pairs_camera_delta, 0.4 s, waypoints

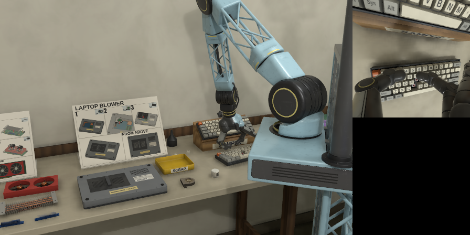R 278 135 1794, 19 85 50, 89 -36 27, 22, tips 0 -25 160, 30 125 157, 0 21 160, -30 124 158. Base. Camera 744, -2 -95 -31

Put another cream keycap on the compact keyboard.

position x=-42 y=-23 z=-24 rotation rx=+21.3 ry=+7.0 rz=+8.3 grip=+1 thumb thumb_x=+0 thumb_y=+0 thumb_z=-2 index index_x=+0 index_y=+0 index_z=-1 middle middle_x=+0 middle_y=+1 middle_z=+0 ring ring_x=+0 ring_y=+2 ring_z=-2 | base forward=+0 left=+0 turn_left=+0.0
